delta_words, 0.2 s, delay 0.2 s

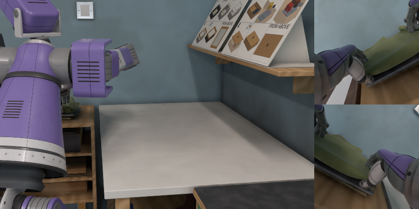R -435 401 1720, -7 91 42, -15 -42 89, 55, tips 15 12 125, 21 81 125, 4 82 125, -12 82 121. L -625 402 1688, -7 91 42, 14 42 -89, 54, tips 15 -12 124, 21 -81 126, 4 -81 125, -12 -82 122. Base. Camera 463, 0 22 98, 100 -1 0

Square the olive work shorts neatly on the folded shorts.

R right 1 up 3 near 5 tipnear 6 tipright 1 open 1t500500500i500500500m500500500r500500500 L right 2 up 3 near 5 tipnear 6 tipright 1 open 1t500500500i500500500m500500500r499501500 B500500500
